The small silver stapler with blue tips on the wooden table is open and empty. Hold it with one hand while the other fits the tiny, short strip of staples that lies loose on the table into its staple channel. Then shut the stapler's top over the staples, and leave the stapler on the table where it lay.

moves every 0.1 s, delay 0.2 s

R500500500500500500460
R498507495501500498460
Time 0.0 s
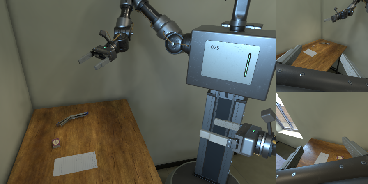C526 R445576473435529430426500568110e489505562 L553593381421507561561520577110e661608367

R494519487502501496460
R490532480503503493460
R489543477504503490460e472507454
R491550479506504488462
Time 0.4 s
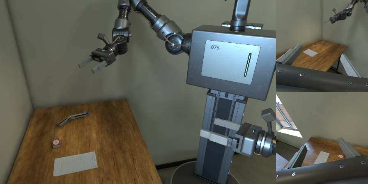C526 R442584468436535432428503569074e483507554 L553593381421507561561520577110e661608367

R496554484507505486500
R503555494508506484500
R510555505508507483500e488507458
R516550517509508484500e489512479
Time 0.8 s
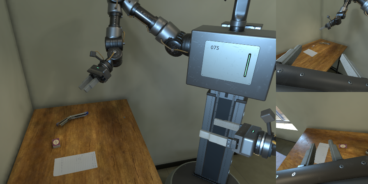C526 R440607461440554441435510575036e473510530 L552593381421507561561520577110e661608367

R521547527509508484500e491512489
R524541534509508484500e495508489
R527536537509508485500e496506489
R529531539509508487500e496506492
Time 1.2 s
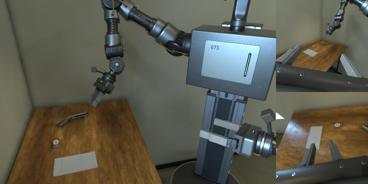C526 R448628471449574455447514584036e469515524 L552593381421507561561520577110e661608367

R529529542508508488500e495509496
R528528543508508488500e495510499
R528527544509508488500
R528526545509509489500
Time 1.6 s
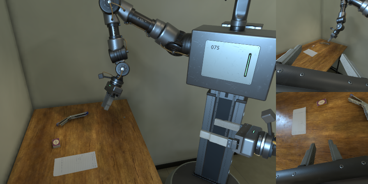C526 R461641489460587471460512591036e467519523 L553593381421507561561520577110e661608367

R528525544509509489500
R527526543509509489500e491520499
R526527543510509489500e490523494
R521526537508507492500e490525501
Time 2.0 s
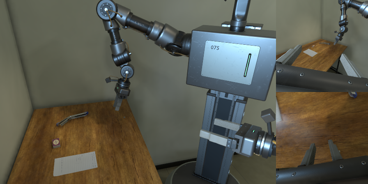C526 R473652508472595487474505597036e463526524 L553593381421507561561520577110e661608367

R515521527504504496500
R509513516
R504505507
hold
